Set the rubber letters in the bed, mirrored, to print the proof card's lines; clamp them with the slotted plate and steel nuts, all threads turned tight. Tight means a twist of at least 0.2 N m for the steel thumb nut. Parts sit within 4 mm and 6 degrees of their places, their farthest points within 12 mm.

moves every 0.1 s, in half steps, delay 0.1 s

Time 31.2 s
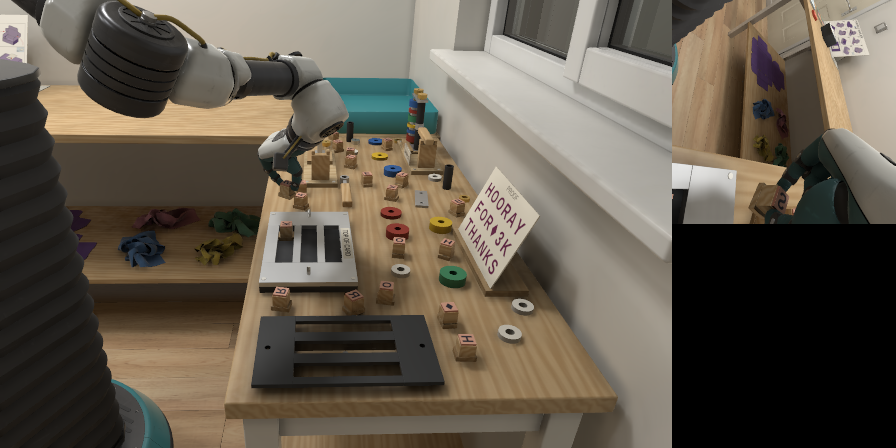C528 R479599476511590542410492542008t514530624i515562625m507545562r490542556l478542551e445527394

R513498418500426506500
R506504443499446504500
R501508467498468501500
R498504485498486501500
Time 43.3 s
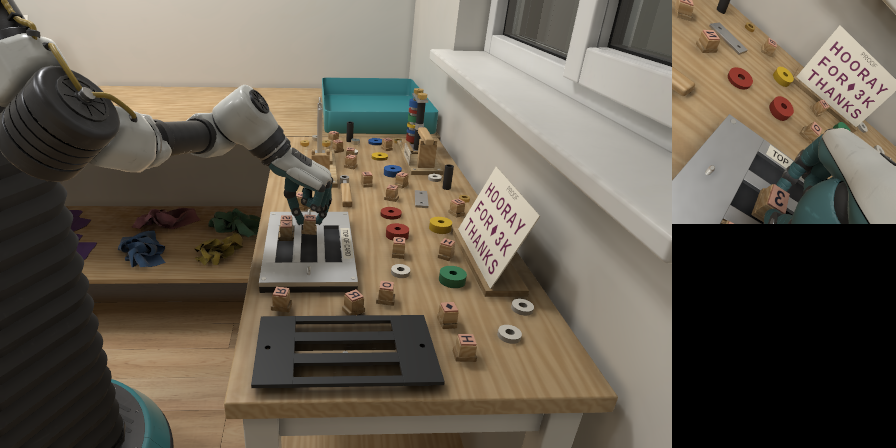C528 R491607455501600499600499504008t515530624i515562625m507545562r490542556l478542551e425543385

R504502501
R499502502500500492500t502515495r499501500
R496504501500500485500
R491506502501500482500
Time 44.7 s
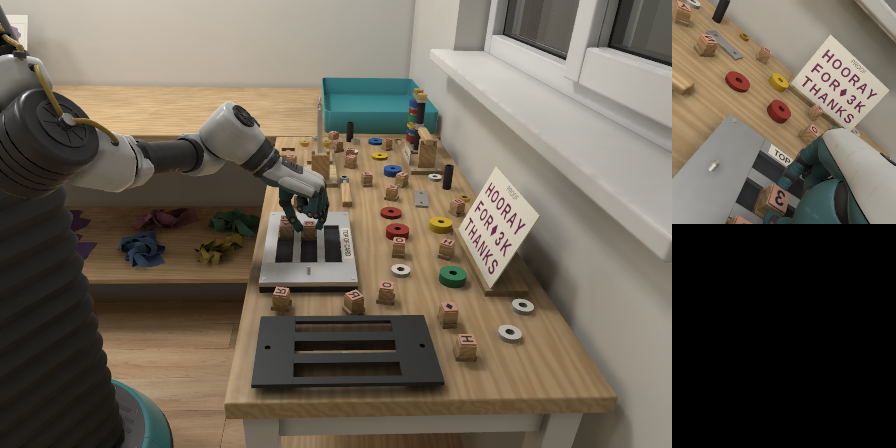C528 R490609455513599500599487504012t515528624i515565625m507545562r490543556l478542551e418549386

Rt500497500
hold
R498488501
R498470501t500496501
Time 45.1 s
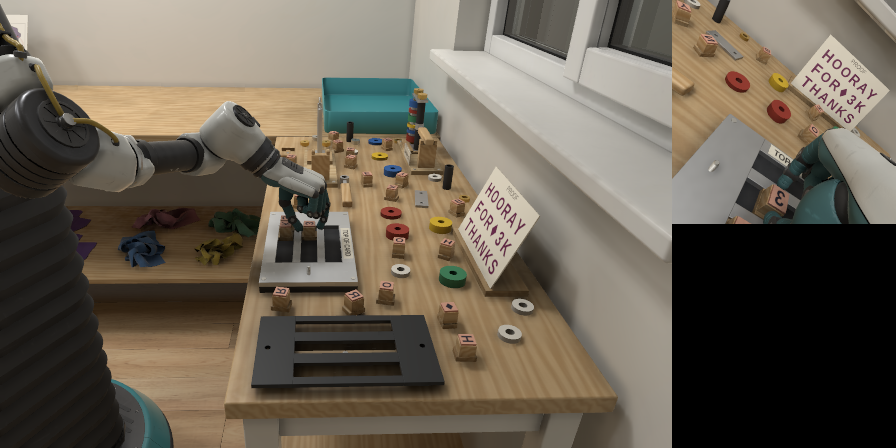C528 R491609455513599500599487504014t515527623i515566625m507545562r490543556l478542551e418549386

R498458501t500498501i500501500m500500501r500500501l500500501
R499454502t500501501m500499505r500500503l500499501
R499464502t500502500i500501500m500498507r500500504l501498505
Rm500498508r500498506l501497505
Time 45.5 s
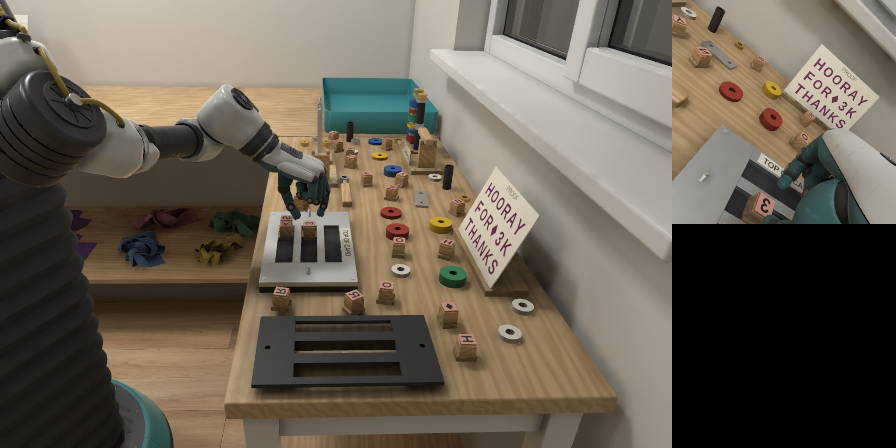C528 R490602455513599500599487504016t515525625i515567625m507544565r490543558l478541552e422544383

Rm499500505r500499503l501499505
Rm499501504r500500502l500499504
R499496504m500500502r500500502l500500503
Rm500500502
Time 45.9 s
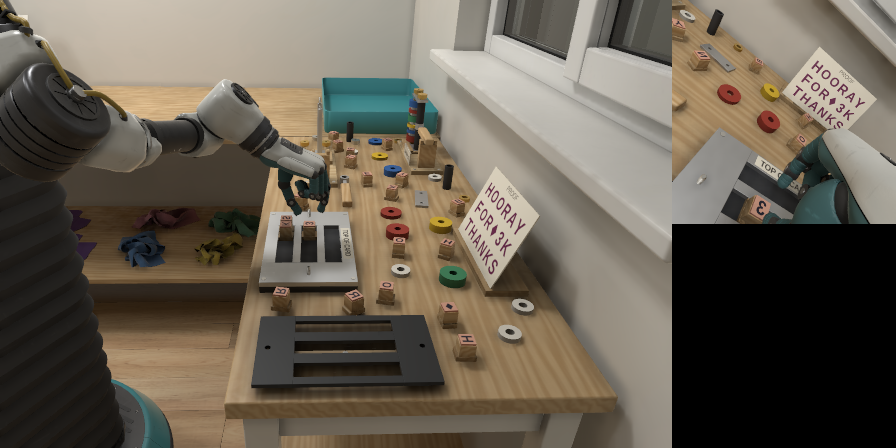C528 R490601455513599500599487504015t515526624i515568626m506543572r490542563l478539558e424542382

Rm500500502 B505499502
Rr500499501l501500501 B513496506
B523493510
Rr500499501 B531491513
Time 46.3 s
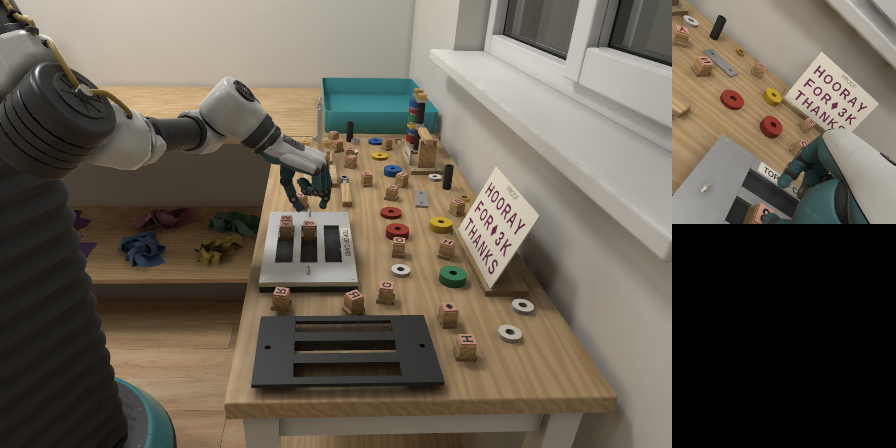C528 R492600459513599500599487505015t515526624i515568626m506543574r490541565l479539559e426542385

Rr500499501 B538489517
B545487520
R498498501r500500501 B548487521
B551486522
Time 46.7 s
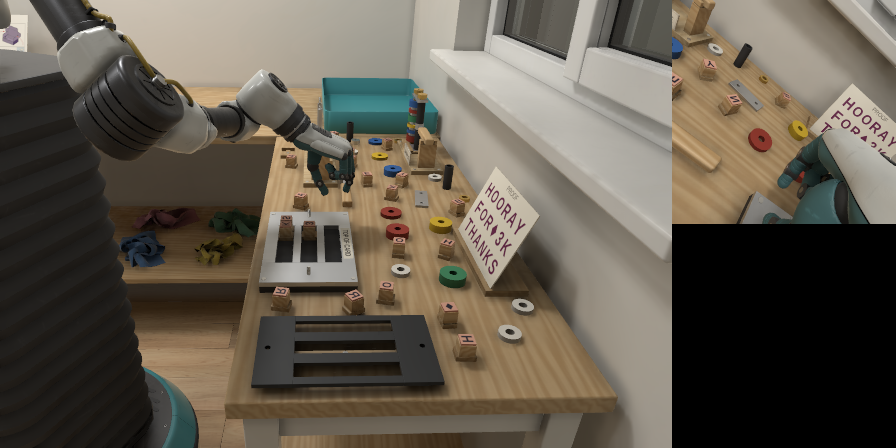C528 R504601480513599501599487510015t515526624i515568626m506543574r490540566l479539560e439542401

B551486522
B549486522
B546488520
B541489518
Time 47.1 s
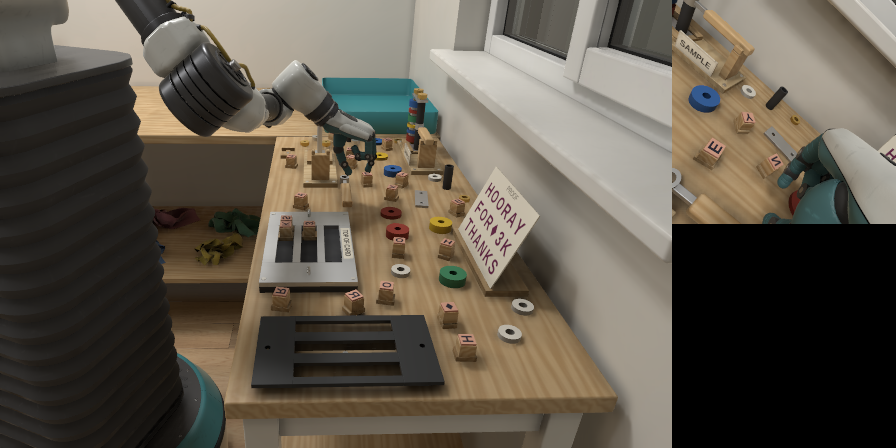C528 R515601507513599501598487516015t515526624i515568626m506543574r490540566l479539560e456542424

B534491515
B526492512
B517495508
hold
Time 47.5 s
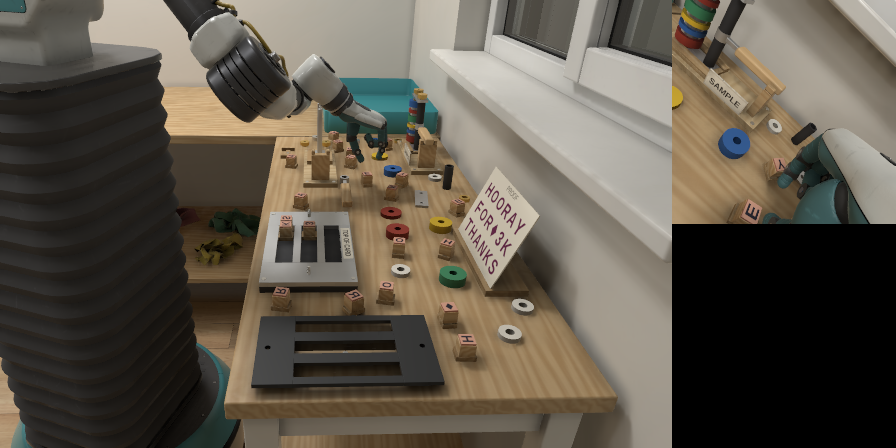C528 R522601525512599502597487520015t515526624i515568626m506543574r490540566l479539560e468542441

hold
hold
hold
hold
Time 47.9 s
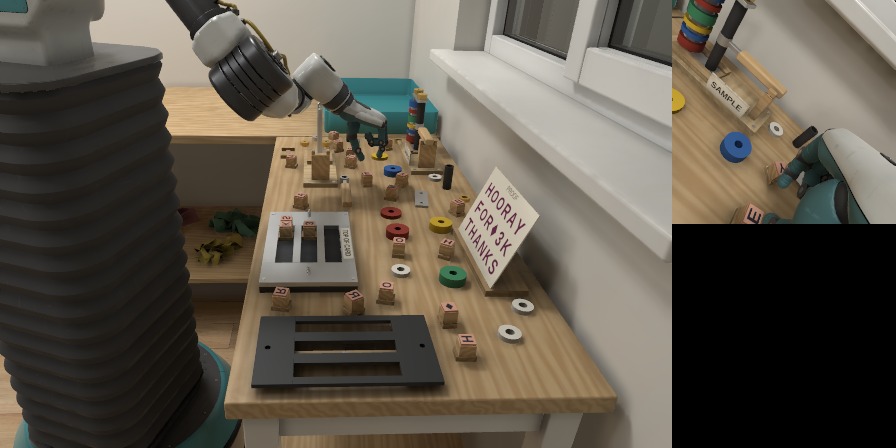C528 R522600525513599502597487520015t515526624i515568626m506543574r490540566l479539560e469541442

hold
hold
hold
hold
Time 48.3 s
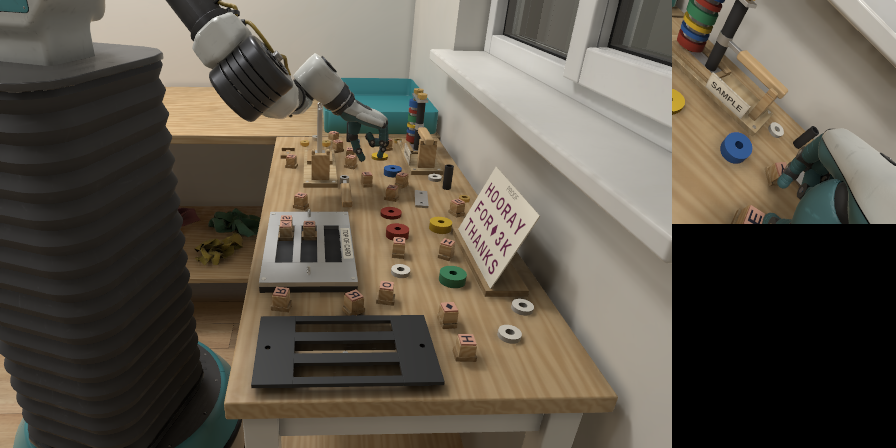C528 R522601526512599502597487520015t515526624i515568626m506543574r490540566l479539560e469542443

R492496519498496499500
R488498540496492501500
R481498572493488502500
R474500595489484501500
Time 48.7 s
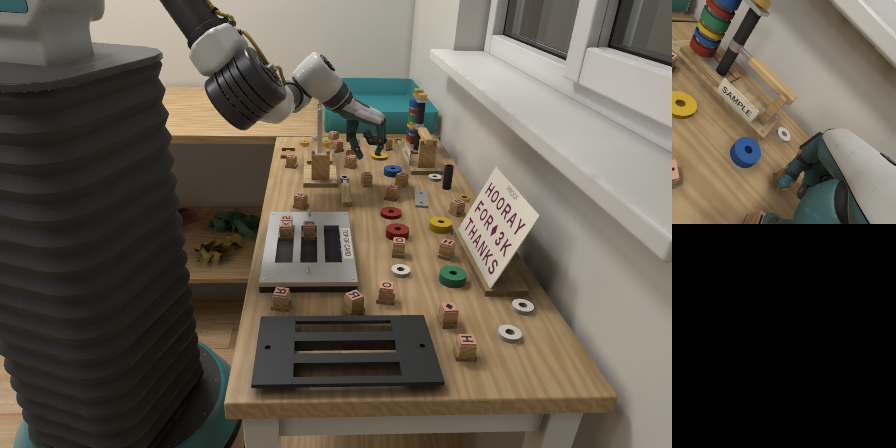C528 R521601531512599501596488524015t515526624i515568626m506543574r490540566l479539560e466546446

R469500614489480501500
R465500621487476500500
R464498623487476500500
R464498623487476500500
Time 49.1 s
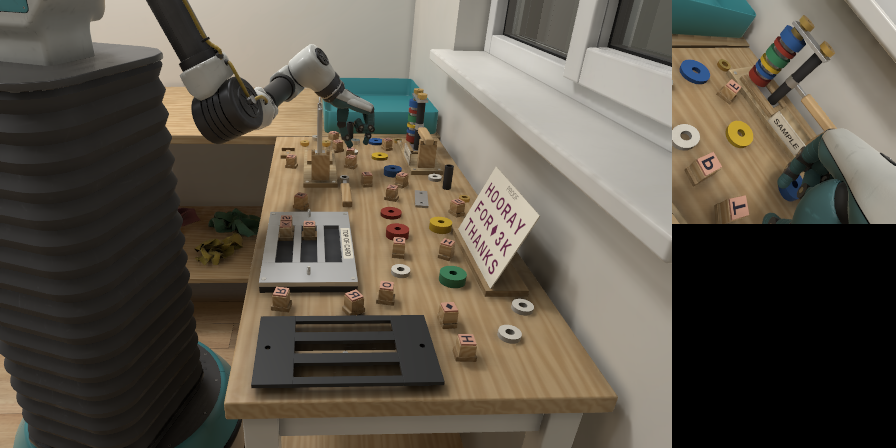C528 R514601553511599494592492539015t515526624i515568626m506543574r490540566l479539560e453561470

R467498622487476500500
R464498623488476499500
R465498621488478499500
R465500619488478497500
